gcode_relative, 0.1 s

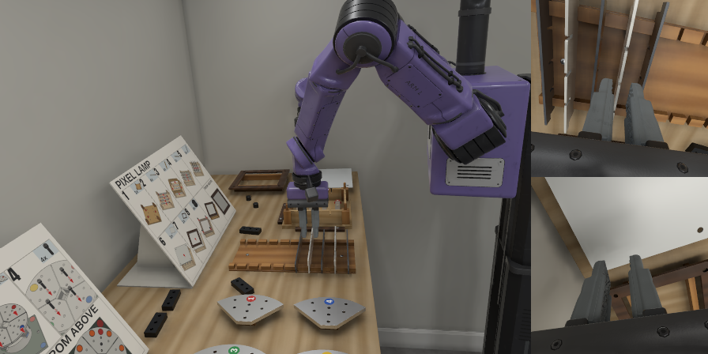R 531 -341 130, 0 0 -100, 0 100 0, 23. L 398 203 74, 0 0 -100, 99 17 0, 17. Base. Camera 169 1060 531, 34 -88 -33, -94 -33 -8

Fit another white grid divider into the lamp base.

T2 G91 G1 X0.1 Y-0.3 Z-9.1
